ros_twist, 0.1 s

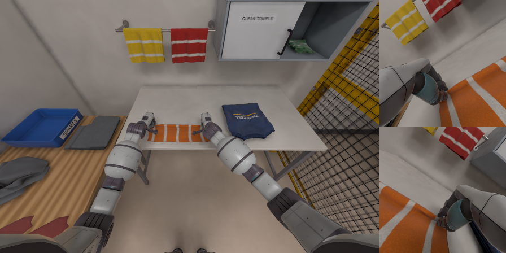R 789 -104 38, 41 -1 -91, 91 -1 41, 0, tips 23 44 154, 30 63 155, 6 62 154. L 794 267 40, 41 0 -91, -91 1 -41, 0, tips 20 -44 154, 30 -62 155, 7 -63 155. Base. Head 0 48. Camera 117 0 760, 67 0 -74, 0 -100 0

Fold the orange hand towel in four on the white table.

right_twist: {linear: {x: 0.037, y: -0.002, z: -0.007}, angular: {x: 0.00, y: 0.00, z: 0.00}}
right_gripper: {position: 0.000}
right_thumb: {thumb_x: 0.000, thumb_y: 0.000, thumb_z: 0.000}
right_index: {index_x: 0.000, index_y: 0.000, index_z: 0.000}
right_middle: {middle_x: 0.000, middle_y: 0.000, middle_z: 0.000}
left_twist: {linear: {x: 0.038, y: -0.002, z: -0.011}, angular: {x: 0.00, y: 0.00, z: 0.00}}
left_gripper: {position: 0.000}
left_thumb: {thumb_x: 0.000, thumb_y: 0.000, thumb_z: 0.000}
left_index: {index_x: 0.000, index_y: 0.000, index_z: 0.000}
left_middle: {middle_x: 0.000, middle_y: 0.000, middle_z: 0.000}
cmd_vel: {linear: {x: 0.000, y: 0.000}, angular: {z: 0.00}}
head: {pan: 0.00, tilt: 0.00}
